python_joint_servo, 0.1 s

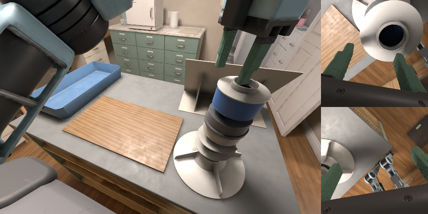R joints 154 61 -95 106 -66 109 -97, 438 -333 308, 0 0 -100, -57 -82 0, 110. L joints 147 5 -82 69 113 -109 15, 491 -9 359, 0 0 -100, -81 -58 0, 64. Torso joints 371. Base. Head 23 42. Camera 204 31 479, 69 28 -67, 38 -92 0
right.servo_j([2.688, 1.062, -1.663, 1.851, -1.160, 1.900, -1.687])
right.gripper.move(0.110)
left.servo_j([2.569, 0.087, -1.435, 1.201, 1.972, -1.894, 0.262])
left.gripper.move(0.064)
torso.move(0.371)
base.move(0.000, 0.000, 0.000)
head.move(0.393, 0.733)

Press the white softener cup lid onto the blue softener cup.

right.servo_j([2.687, 1.064, -1.663, 1.853, -1.161, 1.899, -1.688])
left.servo_j([2.580, 0.230, -1.461, 1.320, 2.000, -1.891, 0.236])
